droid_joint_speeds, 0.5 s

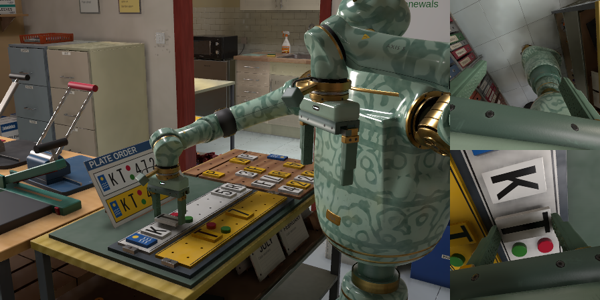R joints 60 47 -62 93 -149 111 -31, 490 -289 60, 0 1 -100, 57 -82 -1, 75. L joints 138 59 -107 119 160 -121 100, 365 266 357, 0 0 -100, 0 -100 0, 110. Torso joints 373. Base. Camera 839 952 629, -37 -89 -28, -92 39 -1

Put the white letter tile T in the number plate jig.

[-0.01, 0.00, 0.00, 0.00, 0.00, -0.01, 0.00, 0.41, 0.00, 0.00, 0.00, 0.00, 0.00, 0.00, 0.00, 0.00, 0.000, 0.000, 0.000, 0.000]
